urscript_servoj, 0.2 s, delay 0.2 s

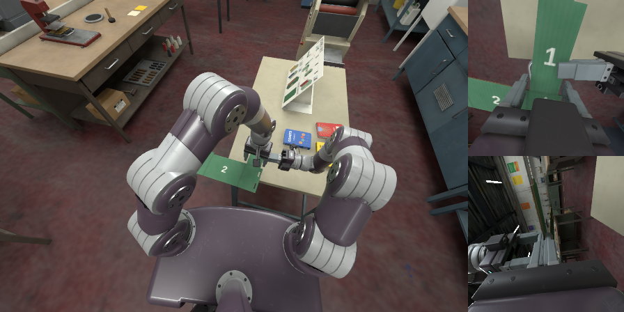R joints 19 46 56 67 -104 -92 -79, 409 -81 969, 8 100 0, 0 0 -100, 2. L joints -36 27 22 97 0 34 22, 380 -46 981, 0 0 -100, -26 -97 0, 70. Torso joints 767. Base. Camera 10 5 1627, 51 5 -86, 10 -99 0
servoj([0.3324, 0.8099, 0.9812, 1.1619, -1.8151, -1.6119, -1.3874]) # right
rq_move(250) # right
servoj([-0.6345, 0.4686, 0.3892, 1.6870, -0.0042, 0.5955, 0.3759]) # left
rq_move(65) # left
set_torso([0.767])
set_base([0.000, 0.000, 0.0000])

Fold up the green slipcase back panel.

servoj([0.3314, 0.8094, 0.9818, 1.1628, -1.8139, -1.6129, -1.3880]) # right
rq_move(255) # right
servoj([-0.6055, 0.3670, 0.3812, 1.7478, -0.0078, 0.5895, 0.3498]) # left
set_base([0.000, 0.000, 0.0006])
